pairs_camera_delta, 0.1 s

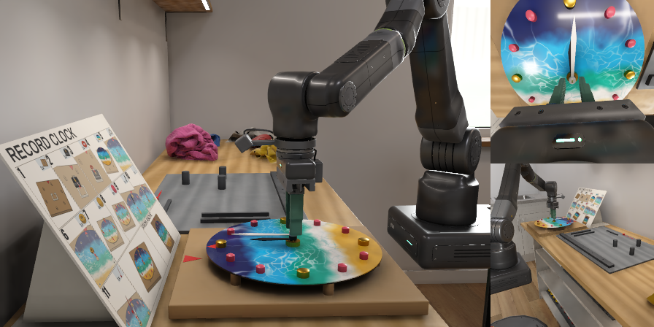R 84 106 805, 1 98 19, -8 -19 98, 26. Base. Camera 344, 0 -98 -19

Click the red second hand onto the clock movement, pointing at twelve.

position x=-1 y=-36 z=-4 | base forward=+0 left=+0 turn_left=+0.0
